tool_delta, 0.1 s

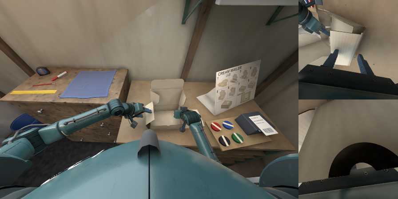R 208 575 392, 1 73 68, -100 0 1, 2. L -23 508 333, 60 73 32, -77 64 -3, 60. Base. Head 0 49. Camera 605, 0 75 66, 100 0 0

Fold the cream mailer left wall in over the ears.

R504502503499499500498 L505496519488500504500 B500500500
